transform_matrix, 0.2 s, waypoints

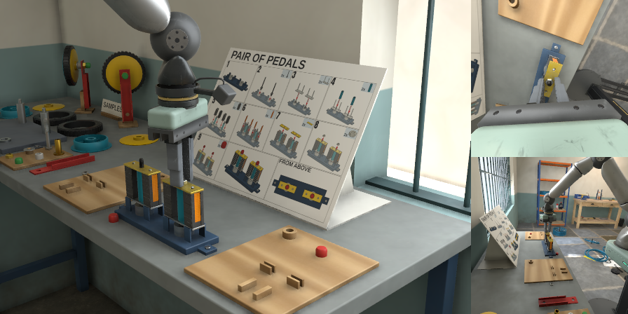R 486 -270 874, 0 0 -100, -92 -38 0, 20. Camera -54 -1015 1196, 63 71 -30, 75 -67 -1
matrix: 0.382 -0.924 0.000 0.486 -0.924 -0.382 -0.001 -0.270 0.001 0.000 -1.000 0.874; gripper: 0.020

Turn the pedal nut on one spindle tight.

matrix: 0.771 -0.636 0.001 0.486 -0.636 -0.771 -0.001 -0.270 0.001 0.000 -1.000 0.874
